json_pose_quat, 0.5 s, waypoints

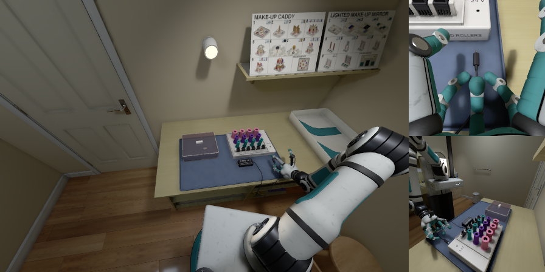R 551 -227 45, 77 23 -60, -30 -70 -65, 61, tips 0 -73 147, 108 -35 132, 12 17 146, 12 -17 99, -19 -6 147. Base. Camera 19 197 869, 64 10 -76, 16 -99 0
{"arm": {"position": [0.551, -0.227, 0.045], "rotation": [0.257, -0.847, 0.289, -0.365], "gripper": 0.061, "thumb": [0.000, -0.073, 0.147], "index": [0.108, -0.035, 0.132], "middle": [0.012, 0.017, 0.146], "ring": [0.012, -0.017, 0.099], "little": [-0.019, -0.006, 0.147]}, "base": [0.000, 0.000, 0.000]}

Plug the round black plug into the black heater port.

{"arm": {"position": [0.552, -0.226, 0.046], "gripper": 0.058, "middle": [0.009, 0.013, 0.146], "little": [-0.015, -0.005, 0.147]}}
